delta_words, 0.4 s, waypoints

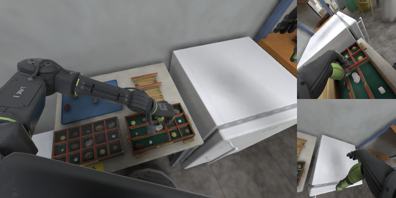R 344 216 315, 0 100 0, 20 0 98, 96, tips 15 -12 123, 21 106 124, 4 106 125, -13 107 122, -28 104 102. L 74 604 277, 3 100 -1, -96 3 -27, 0, tips 15 -38 124, 24 -53 126, 6 -54 125, -10 -42 59, -22 -40 53. Base. Head 12 56. Camera 659, 0 83 56, 100 0 0

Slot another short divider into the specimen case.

R right 0 tipaway 0 L left 1 down 4 near 1 tipnear 1 ccw 1 tipright 1 close 1t502478491i497512495m500510495r500501501l501500501 B500500500
